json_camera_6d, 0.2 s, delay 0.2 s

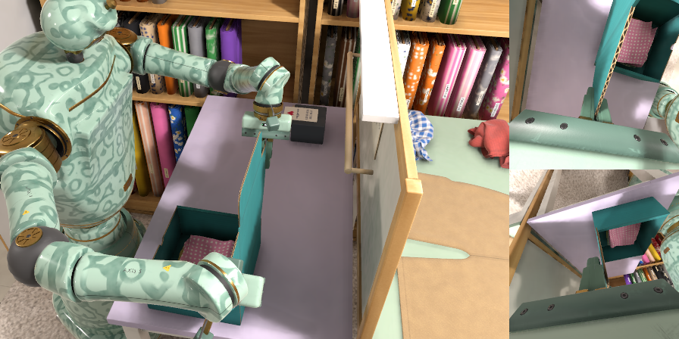R -32 211 813, 11 25 96, -98 -13 15, 0. L 24 -17 1094, -4 90 44, -99 -9 9, 3. Base. Camera 944, 0 -75 -66
{"right": {"position": [-0.032, 0.211, 0.813], "rotation": [-0.163, 0.960, -0.227, -0.980, -0.131, 0.148], "gripper": 0.000}, "left": {"position": [0.024, -0.017, 1.094], "rotation": [-0.124, 0.434, -0.893, -0.991, -0.093, 0.092], "gripper": 0.003}, "base": [0.000, 0.000, 0.000]}

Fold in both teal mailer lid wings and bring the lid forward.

{"right": {"position": [-0.052, 0.209, 0.816], "rotation": [-0.163, 0.960, -0.228, -0.980, -0.131, 0.149], "gripper": 0.000}, "left": {"position": [0.006, -0.017, 1.094], "rotation": [0.100, 0.444, -0.891, -0.995, 0.054, -0.085], "gripper": 0.004}, "base": [0.000, 0.000, 0.000]}
